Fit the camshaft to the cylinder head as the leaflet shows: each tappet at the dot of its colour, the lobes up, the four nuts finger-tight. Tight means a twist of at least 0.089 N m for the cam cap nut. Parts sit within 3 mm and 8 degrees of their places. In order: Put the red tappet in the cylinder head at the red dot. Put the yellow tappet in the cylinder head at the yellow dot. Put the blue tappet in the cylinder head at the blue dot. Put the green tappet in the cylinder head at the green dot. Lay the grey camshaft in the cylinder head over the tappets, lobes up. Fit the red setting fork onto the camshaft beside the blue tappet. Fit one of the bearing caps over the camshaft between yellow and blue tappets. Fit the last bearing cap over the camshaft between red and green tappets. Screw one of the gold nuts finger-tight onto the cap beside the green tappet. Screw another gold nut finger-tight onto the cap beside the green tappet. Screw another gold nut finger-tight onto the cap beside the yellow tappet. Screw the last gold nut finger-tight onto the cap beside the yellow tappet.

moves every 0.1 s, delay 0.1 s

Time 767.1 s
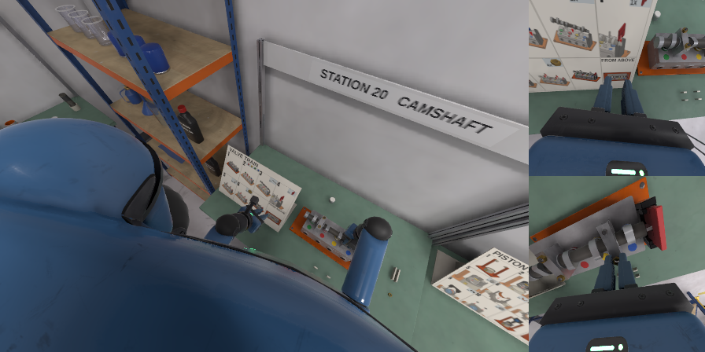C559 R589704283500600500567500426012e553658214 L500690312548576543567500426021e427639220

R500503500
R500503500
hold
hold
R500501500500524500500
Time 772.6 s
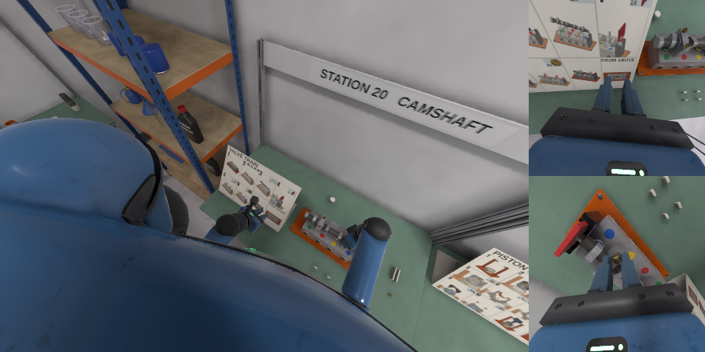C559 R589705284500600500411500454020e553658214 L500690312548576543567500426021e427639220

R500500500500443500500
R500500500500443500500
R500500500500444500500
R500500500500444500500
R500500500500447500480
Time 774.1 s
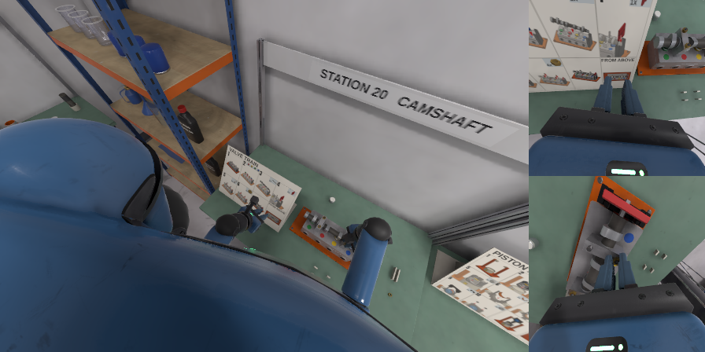C559 R589705284500600500492500400012e553658214 L500690312548576543567500426021e427639220

R500500500500556500500
R500500500500557500500
R500500500500557500500
R500500500500557500500
R500500501500557500500
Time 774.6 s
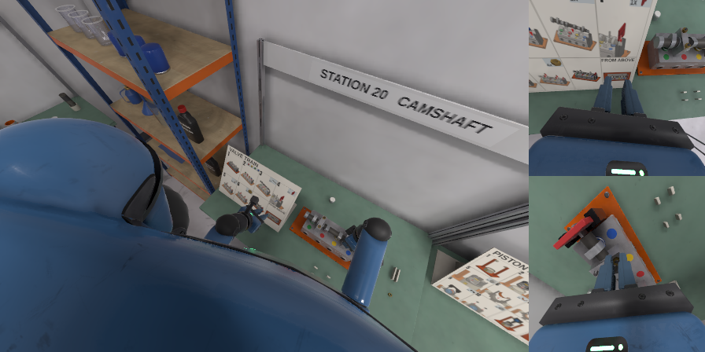C559 R589705283500600500408500461012e552658213 L500690312548576543567500426021e427639220

R500500501500557500500
R500500501500557500500
R500500501500557500500
R501500501500557500500
R501500501501557500500
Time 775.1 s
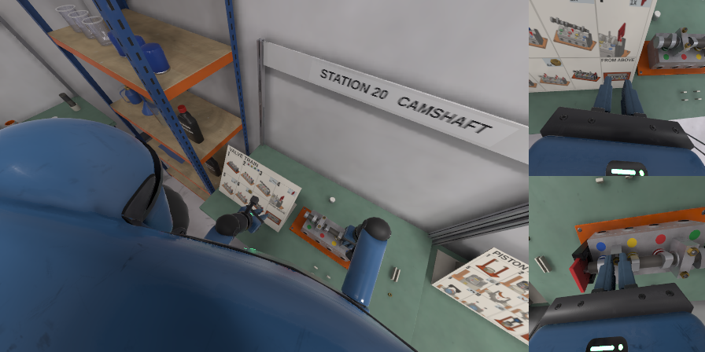C559 R589705284500600500423500563012e553658214 L500690312548576543567500426021e427639220

R501500500501557500500
R501500500500557500500
R501500500500557500500
R501500500500557500500
R501500500500557500500
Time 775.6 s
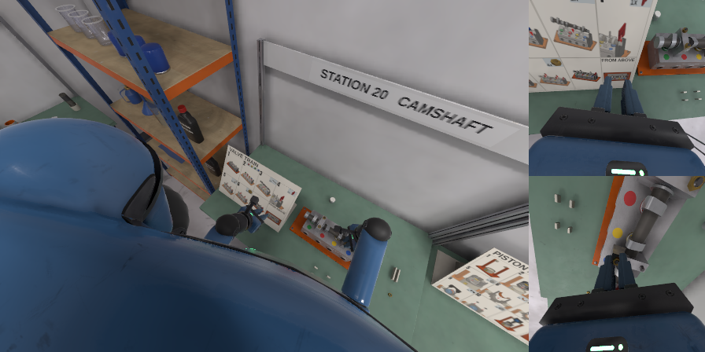C559 R589705283499600500520500598012e553658213 L500690312548576543567500426021e428639220

R501500500500557499500
R501500500500557499500
R501500500500558500500
R501500500500557500500
R501500500500553500500
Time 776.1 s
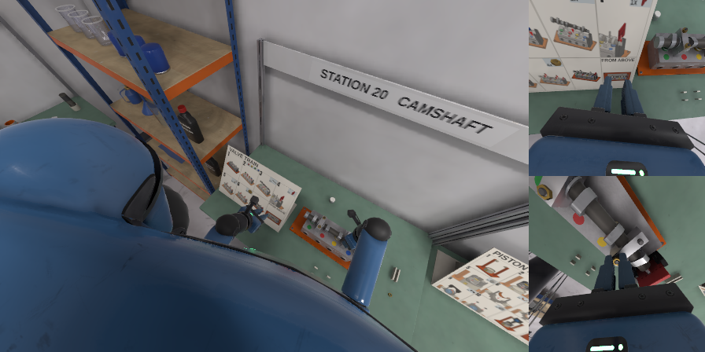C559 R589705284500600500596500527012e553658213 L500690312548576543567500426021e428639220

R501500499500533500500
hold
hold
R500500499500500500500
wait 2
R500500499500500500510
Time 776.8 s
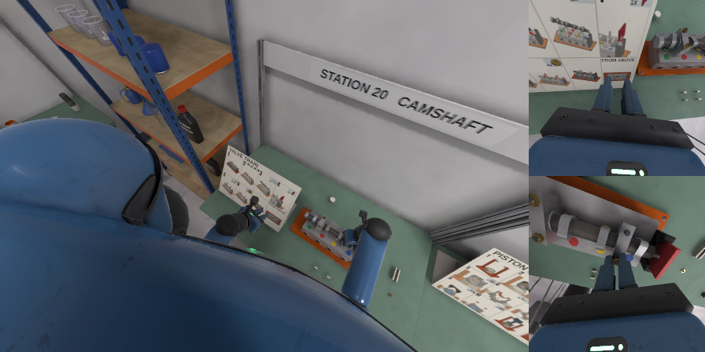C559 R589705284499600500599501487012e552658213 L500690312548577543567500426021e427639220

R500500499500500499507
hold
hold
R501500500500496500500
R500500501500475500500
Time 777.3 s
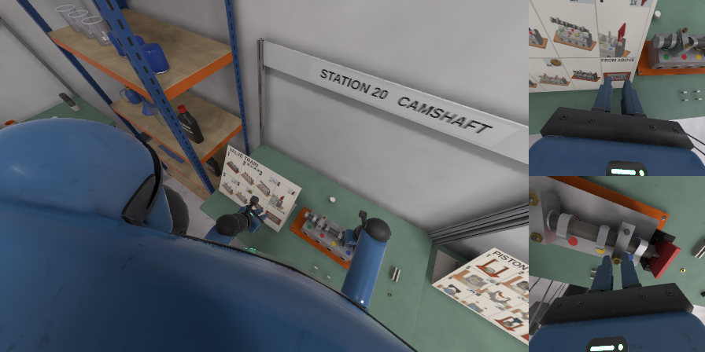C559 R589705283500600500599500488019e552658213 L500690312548576543567500426021e427639220

R500500501500454500500
R500500500500445500500
R500500500500443500500
R500500500500443500500
R500500500500443500500
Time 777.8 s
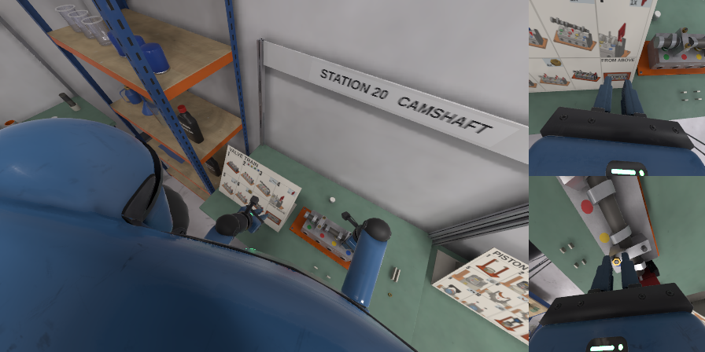C559 R589705283500600501571500570019e552658213 L500690312548576543567500426021e427639220

R500500500500443500500
R500500500500443500500
R500500500500443500500
R500500500500443500500
R500499500500443500500
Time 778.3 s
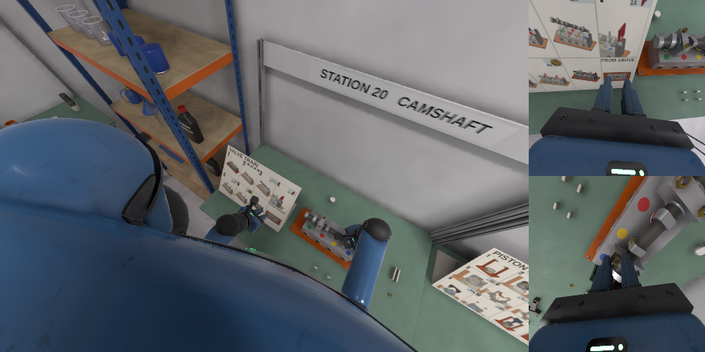C559 R589705284499600501471499596019e552658213 L500690312548576543567500426021e427639220

R500499500500443499500
R500500500500443499500
R500500500500443500500
R500500500500443500500
R500500500500443500500
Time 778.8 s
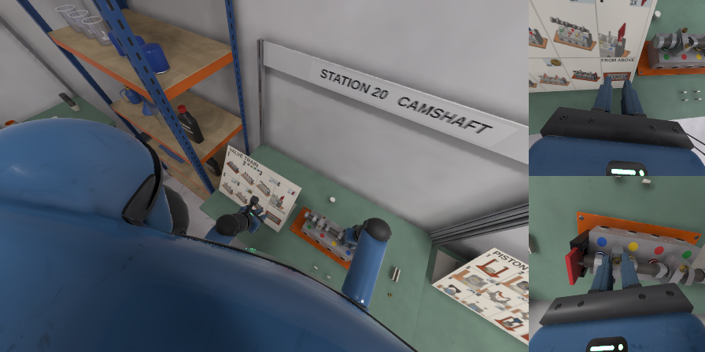C559 R589705284500600501402499518019e552658213 L500690312548576543567500426021e427639220

R500500500499443500500
R500500500500444500500
R499500499500443500500
R500499499500443499500
R500499500500443500500
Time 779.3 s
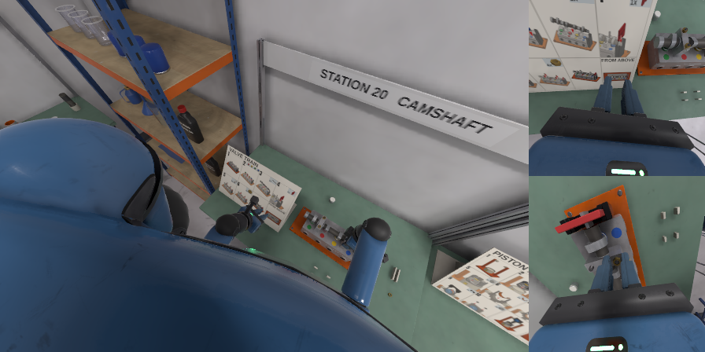C559 R589705283500600500439500421019e552658213 L500690312548577543567500426021e427639220

R500500500500443500500
R500500500500443500500
R500500500500447500481
R500500500500467500500
hold
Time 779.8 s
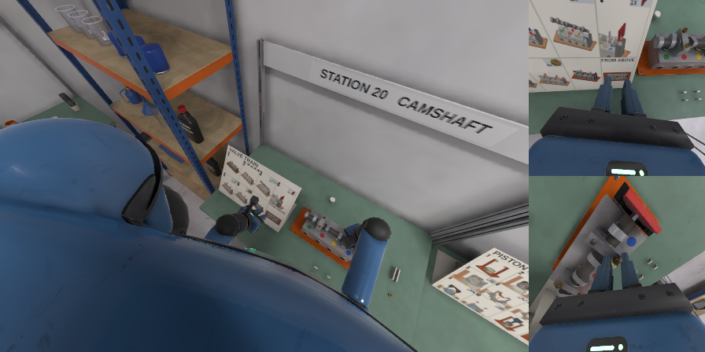C559 R589705284500600500535500406019e553658214 L500690312548576543567500426021e427639220

hold
R500499500500500500500
hold
R500499500500504500500
R500500500500522500500
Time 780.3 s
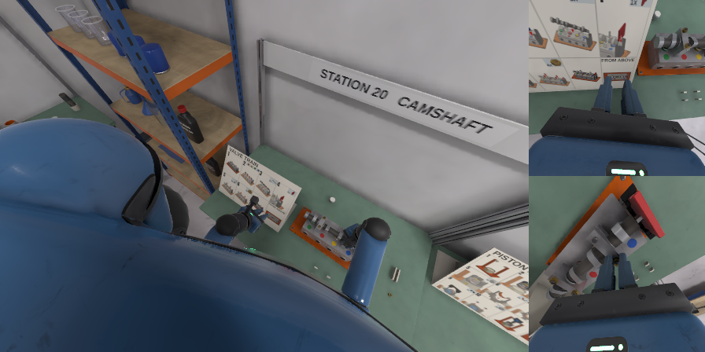C559 R589705283500600500538500407012e552658213 L500690312548577543567500426021e427639220

R500500500500542500500
R500500500500551500500
R500500500500552500500
R500500500500553500500
R500500500500553500500
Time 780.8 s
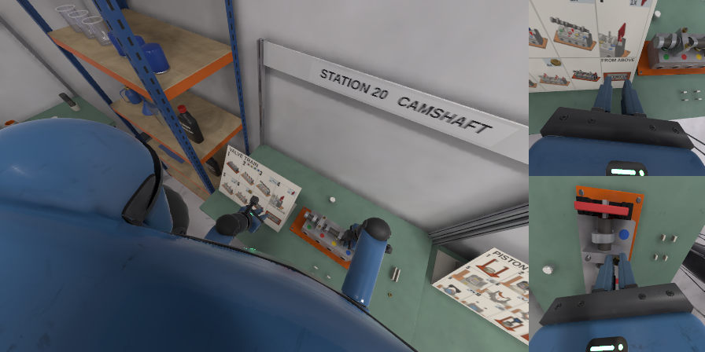C559 R589705284500600500457500410012e553658214 L500690312548576543567500426021e427639220

R500500500500552500500
R500500500500552500500
R500500500500553500500
R500500500500553500500
R500500500500552500500
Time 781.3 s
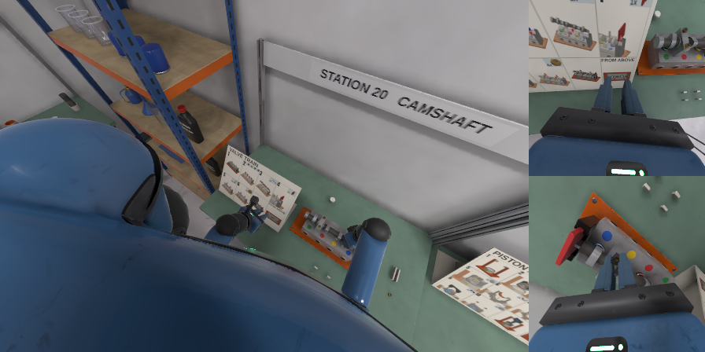C559 R589705283500600500401500488012e552658213 L500690312548576543567500426021e427639220

R500500500500552500500
R500500500500553500500
R500500500500553500500
R501500500500553500500
R501500500500552500500
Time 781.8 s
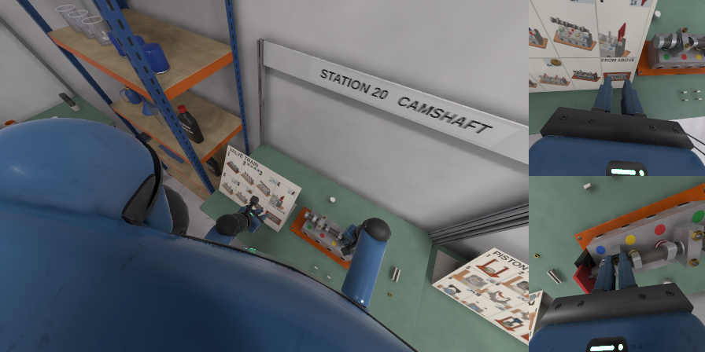C559 R589705283500600500437500578012e552658213 L500690312548576543567500426021e427639220

R501500500500552500500
R501500500500553500500
R501500500500553500500
R501500500500553500500
R501500500500552500500
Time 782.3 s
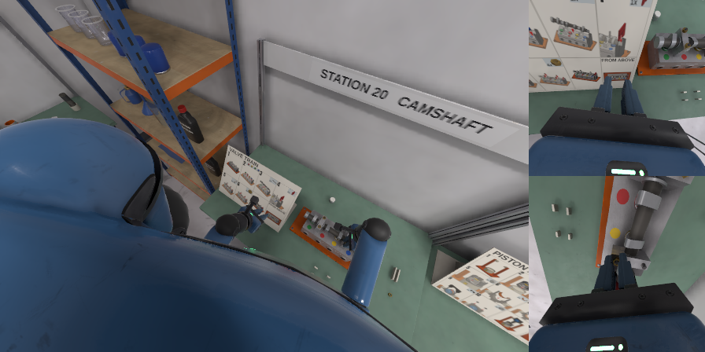C559 R589705284499600500532500595012e553658213 L500690312548576543567500426021e428639220

R501500500500552500500
R501500500500553500500
R501500500500553500500
R501500500500553499500
R501500500499549499510
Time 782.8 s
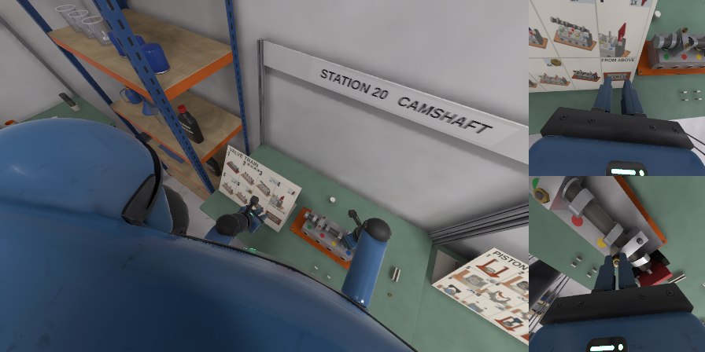C559 R589706284499600501597500523012e553658213 L500690312548576543567500426021e428639220

R500500500500530500507
R500500500500510500500
hold
hold
hold
R500499500500496500500
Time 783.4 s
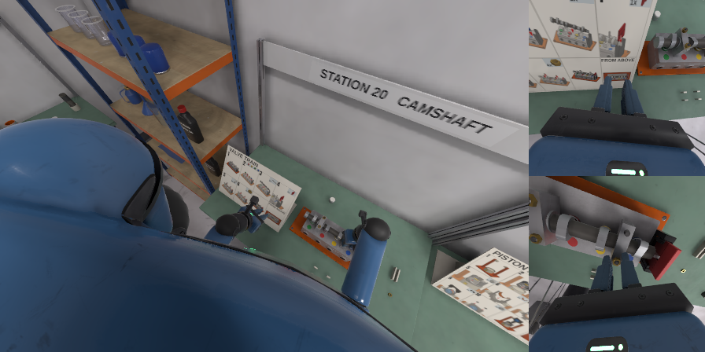C559 R589706284500600500599500487019e552658213 L500690312548577543567500426021e427639220

R500499500500476500500
R500500500500454500500
R500500500500445500500
R500500499500444500500
R500500499500443500500
